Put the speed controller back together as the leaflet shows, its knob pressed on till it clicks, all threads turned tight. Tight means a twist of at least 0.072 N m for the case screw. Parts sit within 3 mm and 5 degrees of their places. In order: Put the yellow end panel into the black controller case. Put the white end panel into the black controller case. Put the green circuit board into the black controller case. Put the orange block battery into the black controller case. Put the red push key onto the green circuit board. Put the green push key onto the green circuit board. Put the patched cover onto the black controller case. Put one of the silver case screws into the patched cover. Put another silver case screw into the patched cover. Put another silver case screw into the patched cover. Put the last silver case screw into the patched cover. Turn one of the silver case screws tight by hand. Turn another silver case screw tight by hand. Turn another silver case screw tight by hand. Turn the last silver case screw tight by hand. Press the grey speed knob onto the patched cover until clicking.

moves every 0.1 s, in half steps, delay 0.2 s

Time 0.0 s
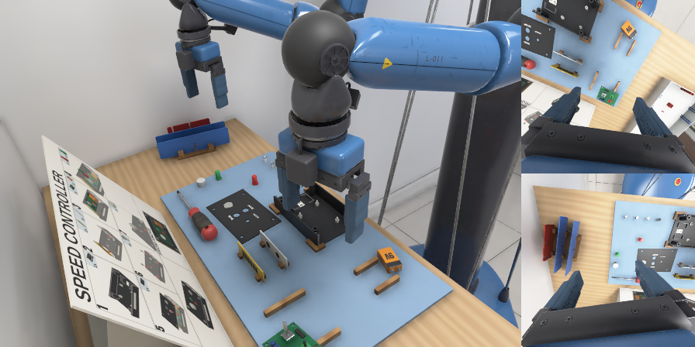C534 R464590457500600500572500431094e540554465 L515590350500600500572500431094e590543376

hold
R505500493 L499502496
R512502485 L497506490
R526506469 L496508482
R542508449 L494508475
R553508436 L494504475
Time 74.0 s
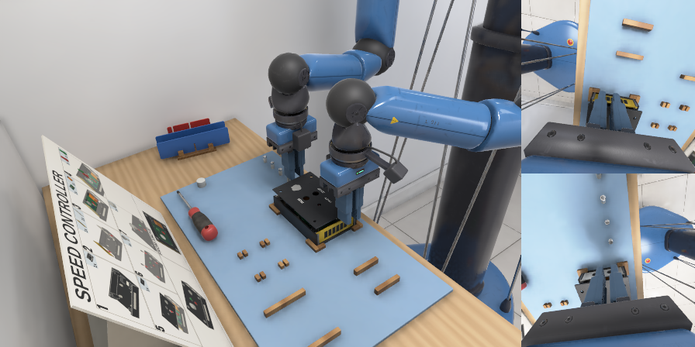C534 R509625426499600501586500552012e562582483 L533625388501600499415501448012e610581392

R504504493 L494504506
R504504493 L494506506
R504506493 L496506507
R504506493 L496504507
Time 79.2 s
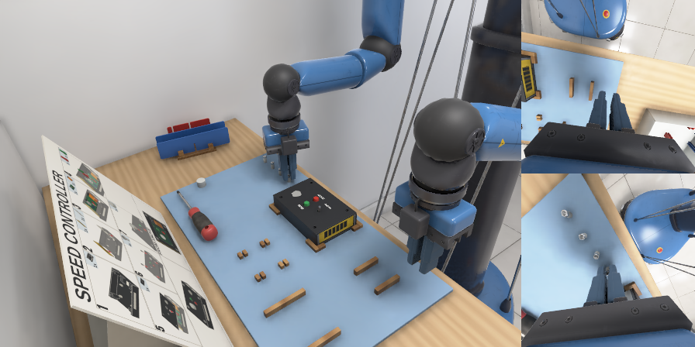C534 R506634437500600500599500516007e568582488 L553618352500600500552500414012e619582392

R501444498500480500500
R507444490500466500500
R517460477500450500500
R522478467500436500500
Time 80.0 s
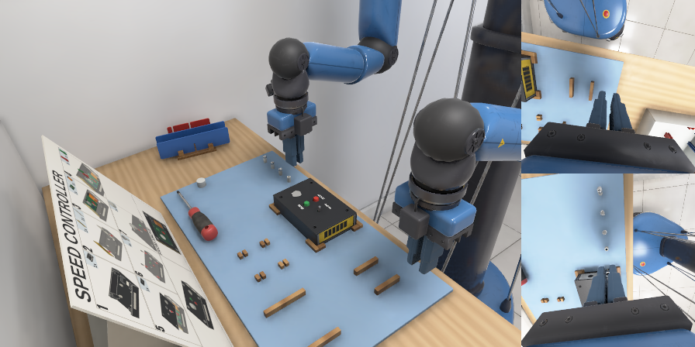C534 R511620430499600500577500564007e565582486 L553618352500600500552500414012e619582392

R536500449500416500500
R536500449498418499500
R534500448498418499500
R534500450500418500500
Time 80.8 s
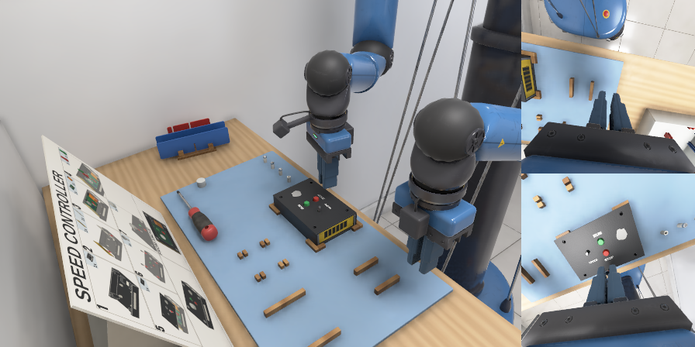C534 R526620408499600500462499592007e560582477 L553618352500600500552500414012e619582392

R523508469500448500500
R515514481500466500500
R506520492498484499500
R501518498
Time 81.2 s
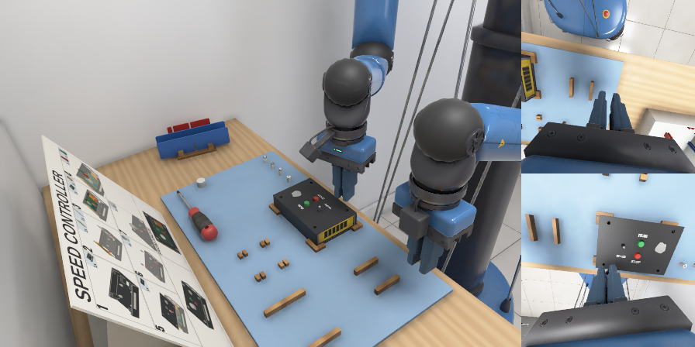C534 R533621399500600501422500562007e559581471 L553618352500600500552500414012e619582392

hold
R500500500
hold
hold
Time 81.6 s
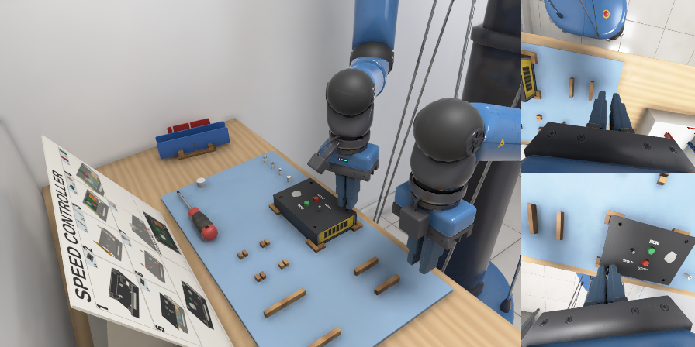C534 R533624398501600500417501556007e559581471 L553618352500600500552500414012e619582392

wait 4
R498500499
R498502499
R500504500
R500506500
R500508500
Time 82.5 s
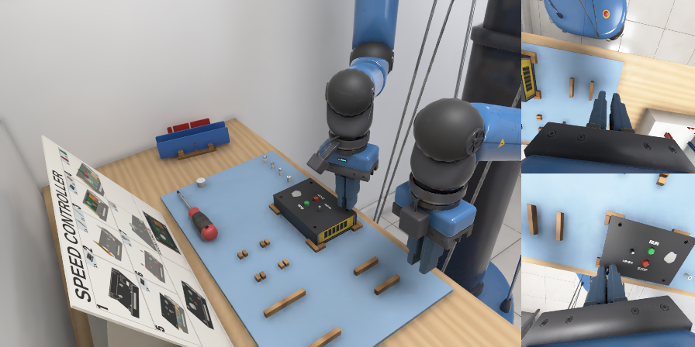C534 R533624397501600500417500556007e559581471 L553618352500600500552500414012e619582392

R500508500
R502508501
R500506500
R500506500
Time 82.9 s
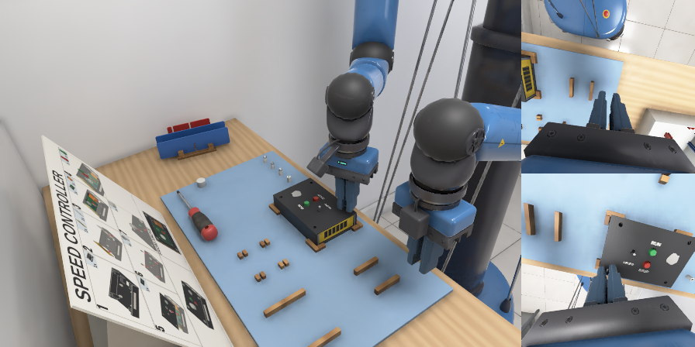C534 R533626397501600500417500556007e559581472 L553618352500600500552500414012e619582392

R500506500
hold
hold
R500500500500520500500
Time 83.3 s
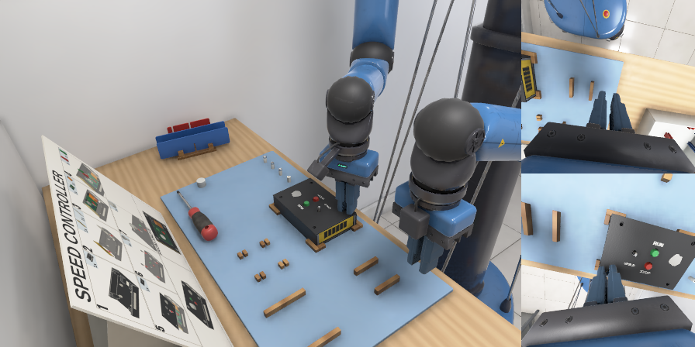C534 R533627397500600500417500556007e559581472 L553618352500600500552500414012e619582392

R500500500500544500500
R500502500502572501500
R500502500502596501500
R500502500500606500500
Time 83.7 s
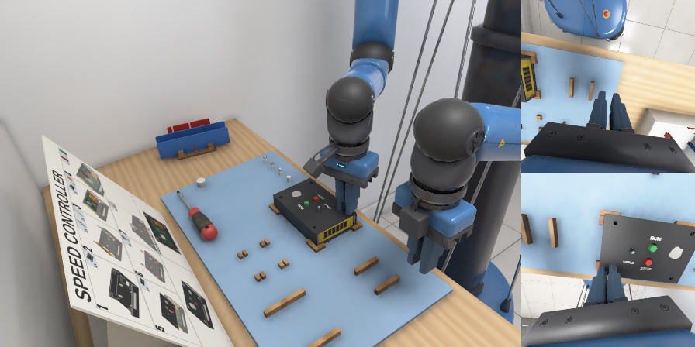C534 R533627397501600500428500569007e559581472 L553618352500600500552500414012e619582392

R500502500500608500500
R500502500500608500500
R500502500500608500500
R500502500500608500500
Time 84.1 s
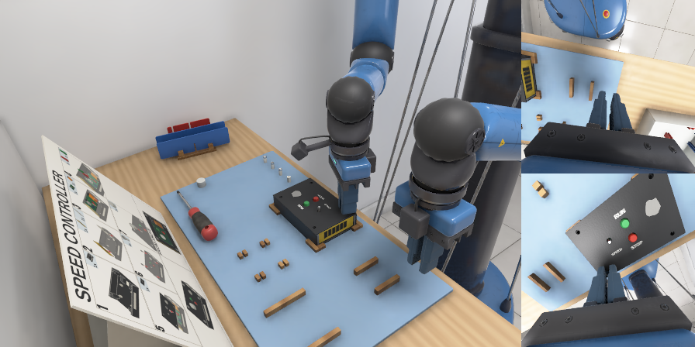C534 R533627397500600500497500600007e559581472 L553618352500600500552500414012e619582392

R500502500500608500500
R500502500500608500500
R500502500500608500500
R500502500500608500500
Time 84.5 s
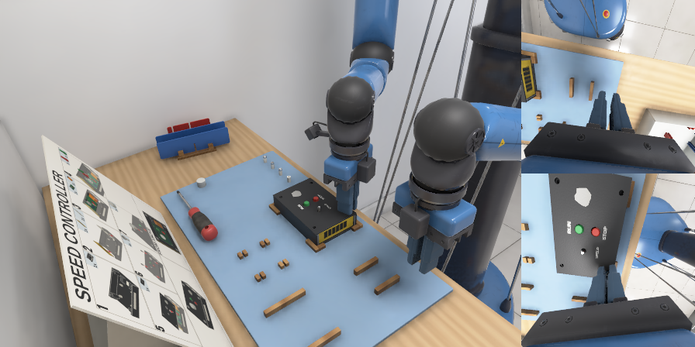C534 R533627397500600500571500570007e559581472 L553618352500600500552500414012e619582392

R500502500500610500500
R500502500500610500500
R500502500500608500500
R500502500501608498500
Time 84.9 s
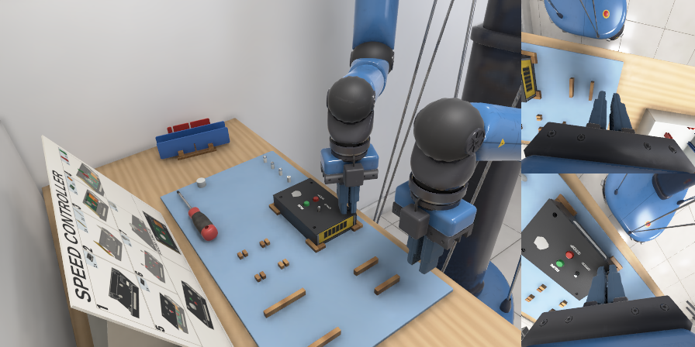C534 R533627397500600500600500494007e559581472 L553618352500600500552500414012e619582392

R500502500501608498500
R500502500500608500500
R500502500500608500500
R500502500500608500500
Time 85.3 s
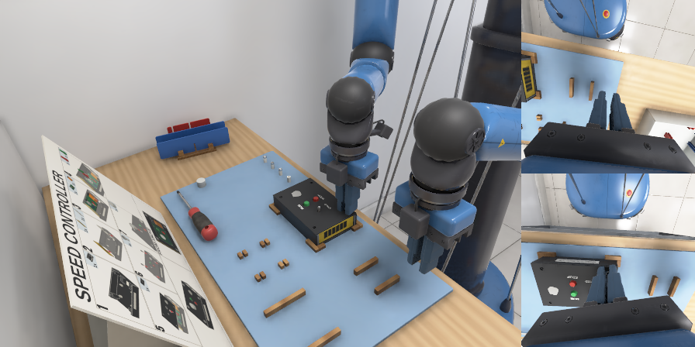C534 R533627397500600500563500423007e559581472 L553618352500600500552500414012e619582392

R500502500500608500500
R500502500500608500500
R500502500500610500500
R500502500500610500500
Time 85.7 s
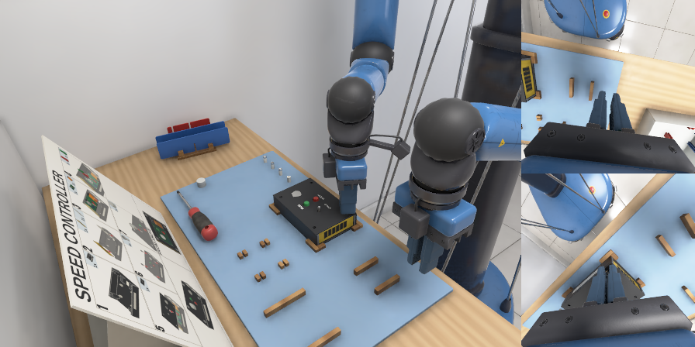C534 R533627397500600500486500401007e559581472 L553618352500600500552500414012e619582392

R500502500500608500500
R500502500500608500500
R500502500500604500500
R500502500500582500500
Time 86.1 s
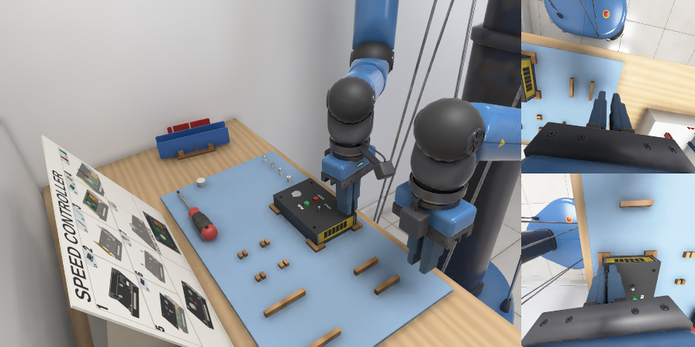C534 R533627397500600500417500444007e559581472 L553618352500600500552500414012e619582392

R500502500500556500500
R500502500500528500500
hold
R500502500500502500500
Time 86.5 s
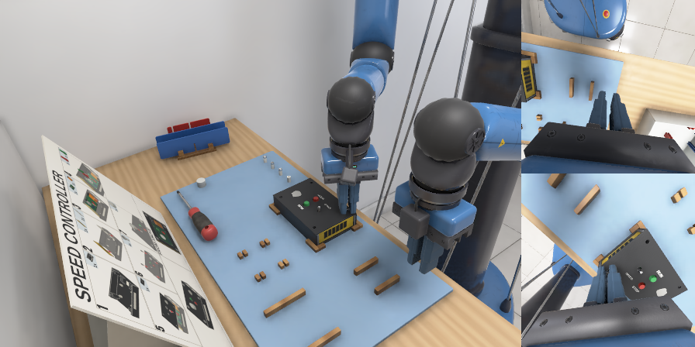C534 R533627397500600500400500503007e559581472 L553618352500600500552500414012e619582392

hold
hold
R500502500500498500516
hold
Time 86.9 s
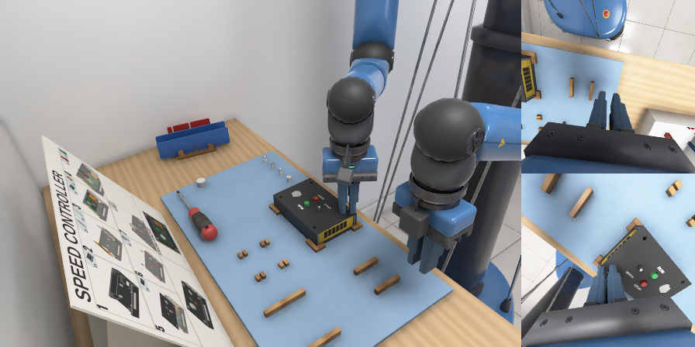C534 R533627397500600500400500508007e559581472 L553618352500600500552500414012e619582392

hold
hold
hold
hold
R500496500
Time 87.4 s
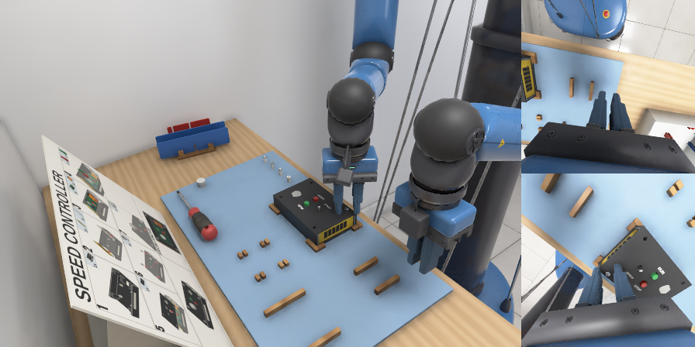C534 R533628397500600500400500507023e559581472 L553618352500600500552500414012e619582392

R499486502
R498474504500496500500
R491466513500478500500
R482466525500458500500
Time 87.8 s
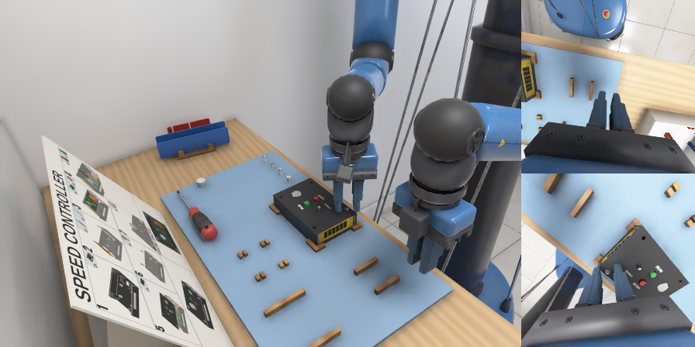C534 R533626398500600500400500507023e559581472 L553618352500600500552500414012e619582392

R477478535500446500500
R474492540500436500500
R471500546502428501500
R467502548502422501500
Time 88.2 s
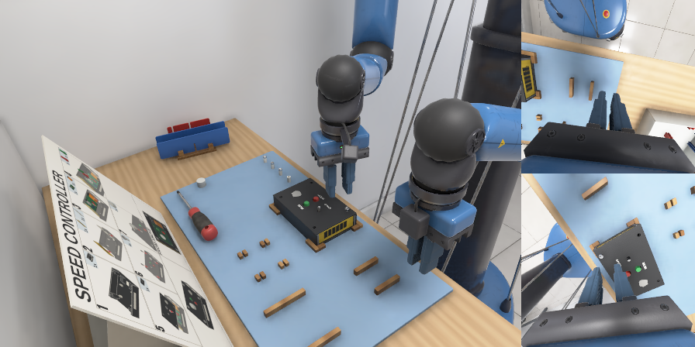C534 R529620404500600499404500473023e560581474 L553618352500600500552500414012e619582392

R467502548500418500500
R467502550500418500500
R466502550502418501500
R466502550502418501500
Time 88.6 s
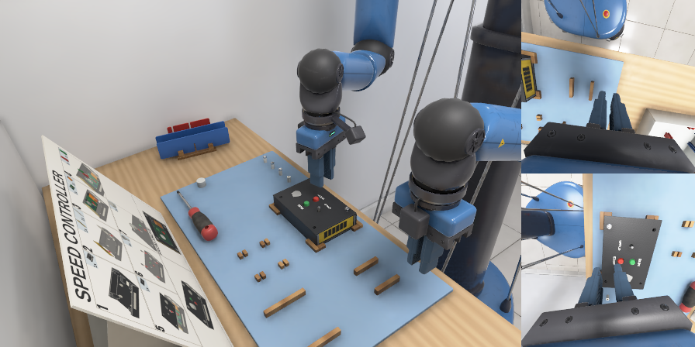C534 R522620414500600499436500423023e561582480 L553618352500600500552500414012e619582392

R467500548500418500500
R467500548500420500500
R466502550502420501500
R466502550501418503500
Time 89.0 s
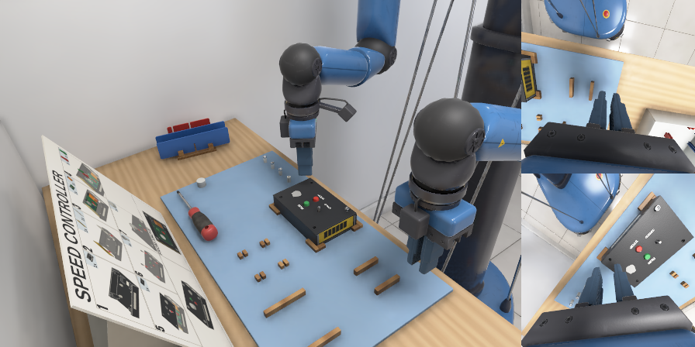C534 R515620426501600499493499400023e564582485 L553618352500600500552500414012e619582392

R466502550499418502500
R467500548502418501500
R469502545502424501500
R472506540502434501500
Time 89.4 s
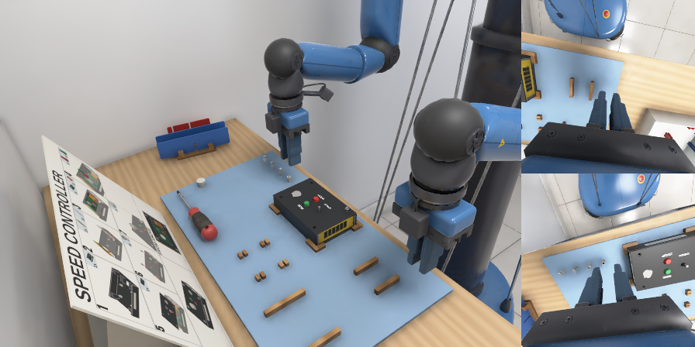C534 R507621437500600499553499415023e567582487 L553618352500600500552500414012e619582392

R480524528502452501500
R488542518500468500500
R494540511500482500500
R498526504
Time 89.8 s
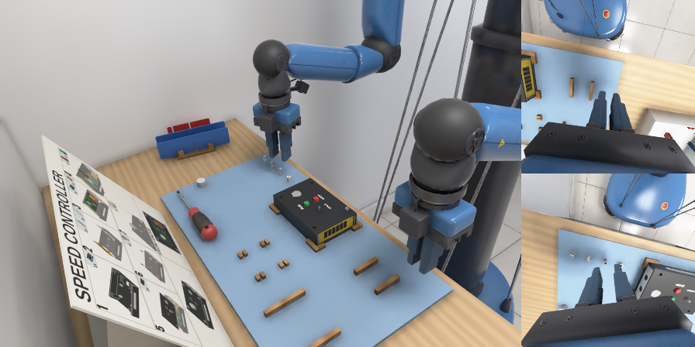C534 R502625444500600500584499446023e567582487 L553618352500600500552500414012e619582392

R500512500
hold
hold
hold
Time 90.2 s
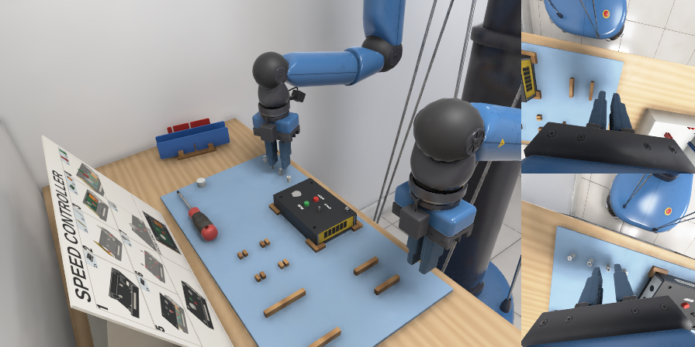C534 R502630445500600500587500450023e568582487 L553618352500600500552500414012e619582392

hold
R500508500
R500516500
R500518500
R500514500
R500508500
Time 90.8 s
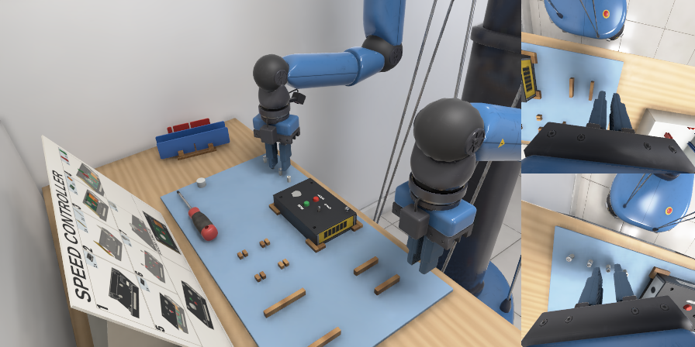C534 R502632445500600500587500450023e569582487 L553618352500600500552500414012e619582392

hold
hold
hold
R500498500500500500476
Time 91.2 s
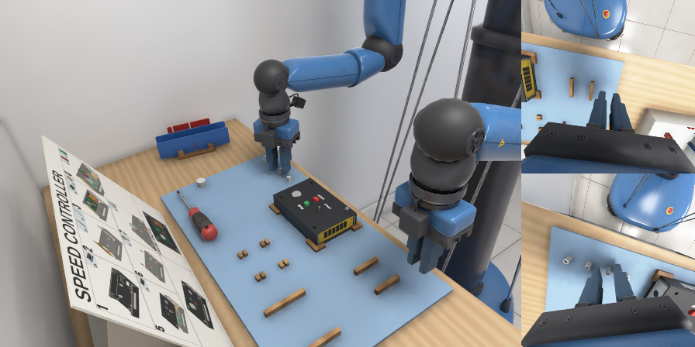C534 R502634445500600500587500450023e569582488 L553618352500600500552500414012e619582392

hold
hold
hold
hold
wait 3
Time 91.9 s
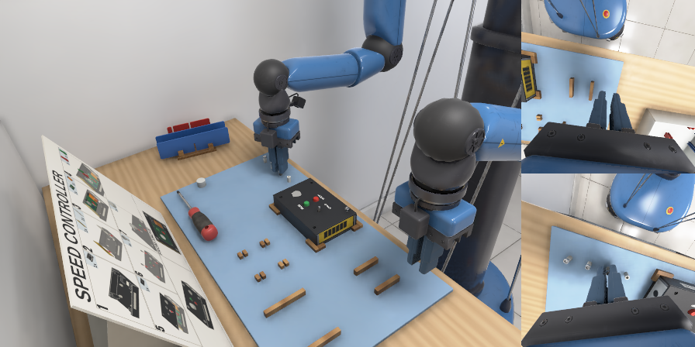C534 R502634445500600500587500450007e569582488 L553618352500600500552500414012e619582392

R502494501
R500482500
R500462500500492500500
R501444498500480500500
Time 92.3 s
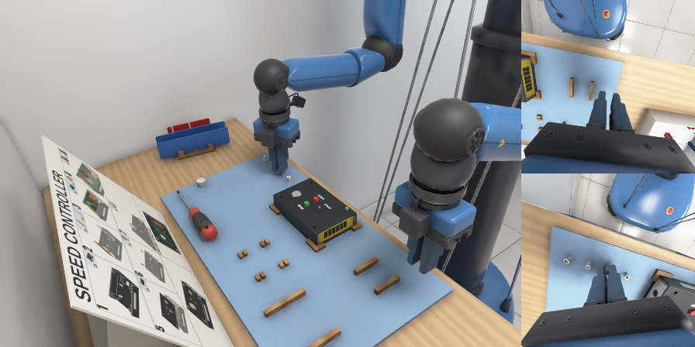C534 R502633445500600500587500450007e569582488 L553618352500600500552500414012e619582392

R499444493500464500500
R500460484500448500500
R500476475500436500500
R500490470500430500500
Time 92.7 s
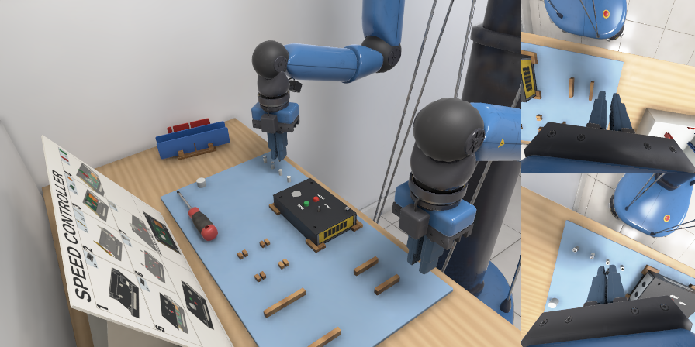C534 R502623444500600500593500464007e567582487 L553618352500600500552500414012e619582392

R500498466500426500500
R499500463500422500500
R501500464500418500500
R501500464500418500500
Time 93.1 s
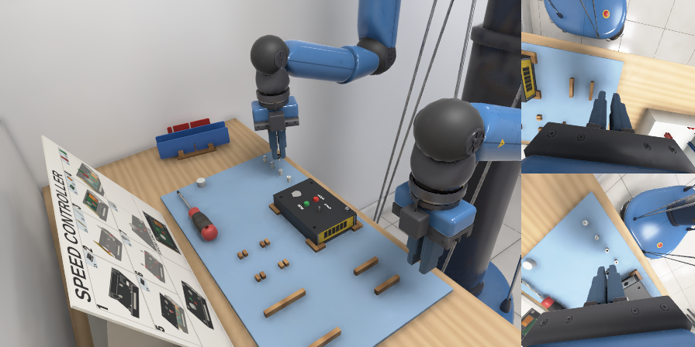C534 R502620438500600500599500516007e563582484 L553618352500600500552500414012e619582392

R500500462500418500500
R500498462498416499500
R499498463497418501500
R501500464499418502500
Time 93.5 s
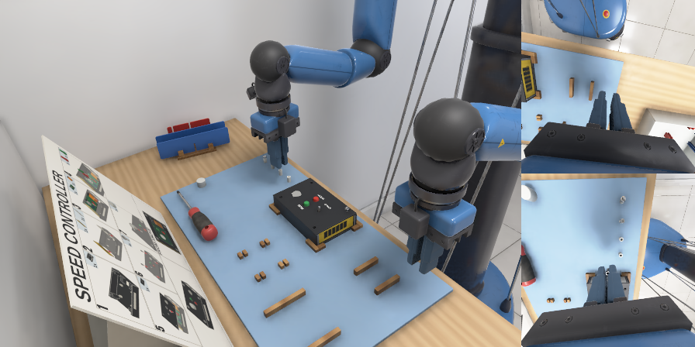C534 R502620430500600501570499571007e559582480 L553618352500600500552500414012e619582392

R499500463500416500500
R499500463500416500500
R501498464498420499500
R502498467500424500500
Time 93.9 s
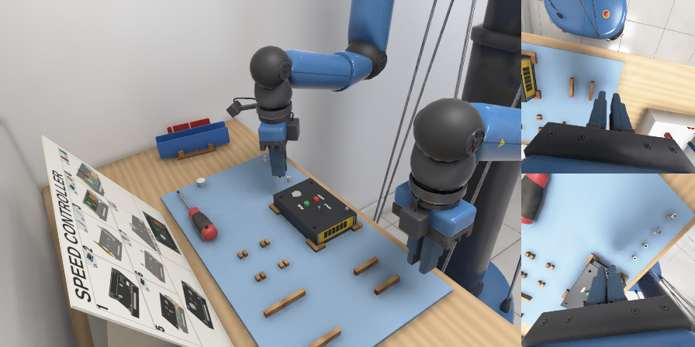C534 R501620422500600500513500599007e556581476 L553618352500600500552500414012e619582392

R500502470500436500500
R501512478500450500500
R499518486498466499500
R499520493498484499500
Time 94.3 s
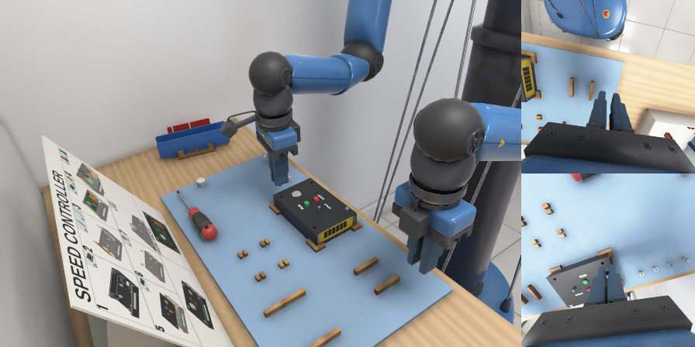C534 R501620415500600500463500593007e553580472 L553618352500600500552500414012e619582392

R501516498500494500500
hold
hold
hold
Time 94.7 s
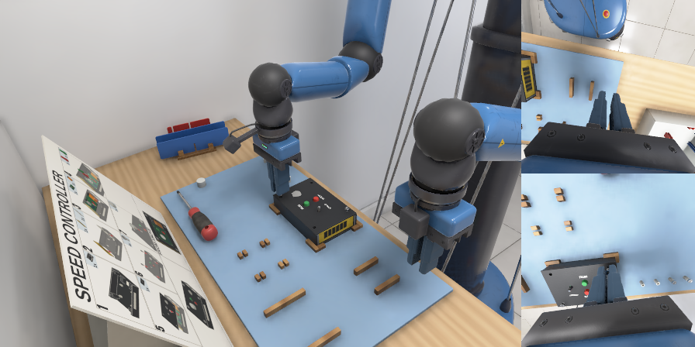C534 R501624412500600500443500582007e552580471 L553618352500600500552500414012e619582392

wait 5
R500500500
R500502500
R500506500
R500508500
R502508501
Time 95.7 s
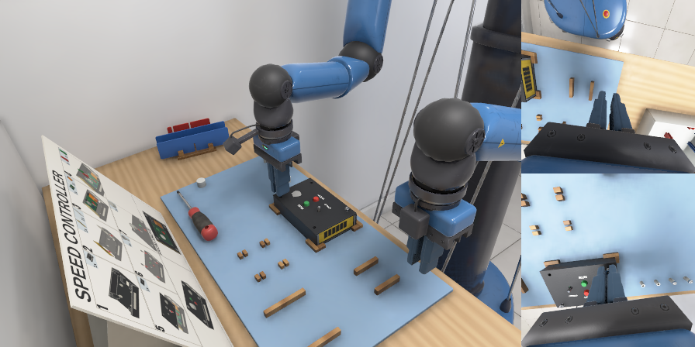C534 R501624412500600500443500582007e552580471 L553618352500600500552500414012e619582392

R502506501
R500506500
R500506500
R500504500
